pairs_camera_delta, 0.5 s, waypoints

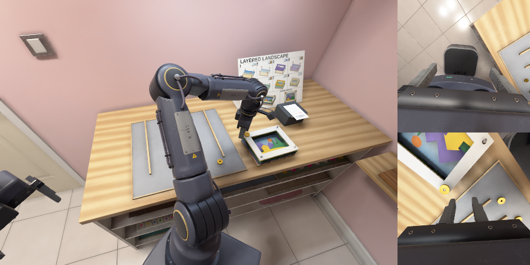R 196 1 777, 0 67 74, -43 67 -60, 33. L -362 191 367, 0 67 74, 43 -67 61, 110. Base. Head -64 48. Camera 692, 0 -67 -74

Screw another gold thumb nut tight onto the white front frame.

R: position x=-43 y=+28 z=-25 rotation rx=-0.4 ry=-22.4 rz=-24.4 | L: position x=+0 y=+0 z=+0 rotation rx=+0.1 ry=-0.1 rz=+0.1 | base forward=+0 left=+0 turn_left=+0.0 | head pan=+0.1 tilt=+0.0
